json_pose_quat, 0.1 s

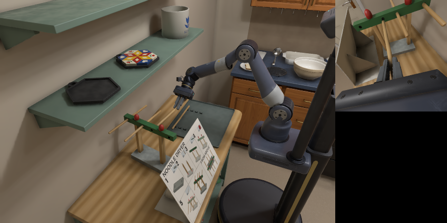R 596 164 1104, 11 80 -59, 99 -14 0, 10. Base. Camera 142 1182 1865, 37 -73 -58, -90 -44 -2
{"arm": {"position": [0.596, 0.164, 1.104], "rotation": [0.298, -0.674, -0.584, -0.341], "gripper": 0.010}, "base": [0.000, 0.000, 0.000]}

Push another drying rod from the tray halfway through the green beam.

{"arm": {"position": [0.599, 0.172, 1.106], "gripper": 0.000}}
